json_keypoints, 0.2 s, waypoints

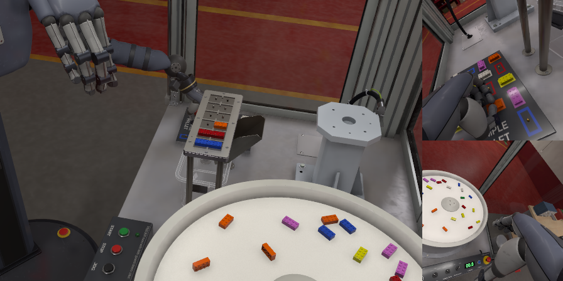R 611 -11 1379, 0 0 -100, 100 0 0, 96, tips 15 -12 123, 21 106 124, 4 106 125, -13 107 122, -28 104 102. L 215 599 742, 13 -16 -98, -78 -63 0, 0, tips 18 -38 106, 19 -56 108, 6 -43 74, -10 -40 66, -21 -39 60. Base. Camera 1146 -297 1721, -55 56 -62, 68 73 6
{"right": {"points": [610.7, -11.0, 1499.3, 552.7, -11.0, 1379.3, 668.7, -10.9, 1379.3], "thumb": [14.9, -12.0, 123.1], "index": [21.1, 105.6, 124.2], "middle": [4.0, 106.3, 125.3], "ring": [-12.5, 106.7, 121.6], "little": [-28.1, 104.3, 102.2]}, "left": {"points": [200.2, 618.4, 859.4, 207.6, 592.7, 742.0, 223.2, 605.2, 741.9], "thumb": [17.6, -37.9, 106.0], "index": [19.0, -55.5, 107.8], "middle": [6.3, -43.4, 74.4], "ring": [-9.9, -39.8, 66.5], "little": [-21.4, -38.8, 59.9]}, "base": [0.0, 0.0, 0.000]}

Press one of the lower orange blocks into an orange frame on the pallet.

{"right": {"points": [610.6, -10.9, 1499.9, 552.5, -10.9, 1379.9, 668.5, -10.9, 1379.9]}, "left": {"points": [200.1, 618.3, 855.4, 207.5, 592.6, 738.0, 223.3, 605.3, 737.9], "thumb": [17.7, -37.7, 106.2], "index": [19.0, -55.7, 107.9], "middle": [6.3, -43.4, 74.5], "little": [-20.8, -38.6, 59.3]}}
